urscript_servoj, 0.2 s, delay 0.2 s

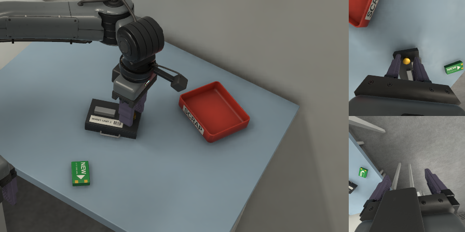R joints 17 -6 -53 93 30 -110 24, 385 69 148, 0 0 -100, 0 -100 0, 94. L joints 6 -3 52 93 -61 -98 -159, 348 464 45, 0 0 -100, 20 -98 0, 34. Torso joints 548. Base. Camera 835 -160 975, -34 56 -76, 75 64 13
servoj([0.2945, -0.1015, -0.9209, 1.6152, 0.5277, -1.9192, 0.4121]) # right
rq_move(0) # right
servoj([0.1084, -0.0551, 0.9108, 1.6160, -1.0701, -1.7115, -2.7782]) # left
rq_move(162) # left
set_torso([0.548])
set_base([0.000, 0.000, 0.0000])

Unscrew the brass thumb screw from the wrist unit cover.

servoj([0.0973, -0.0455, 0.8982, 1.6048, -1.0681, -1.6926, -2.7676]) # left
rq_move(254) # left
